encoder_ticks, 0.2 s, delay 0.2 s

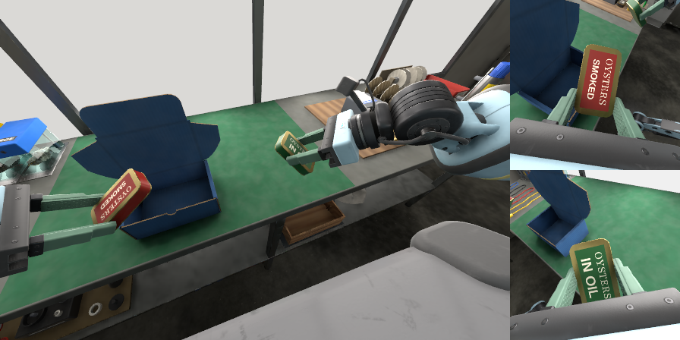R joints 93 76 -51 137 -96 51 11, 463 -202 957, 50 60 -62, 77 -64 0, 57. L joints 96 78 -55 137 -77 49 -13, 420 181 959, 31 -73 -61, -92 -38 -1, 57. Torso joints 324. Base. Camera 215 -24 1221, 63 -20 -75, -30 -95 0
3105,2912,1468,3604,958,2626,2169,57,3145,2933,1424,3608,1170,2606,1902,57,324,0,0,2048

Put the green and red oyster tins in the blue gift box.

3105,2915,1468,3604,960,2623,2167,46,3146,2932,1424,3609,1169,2606,1905,46,324,-19,40,2069
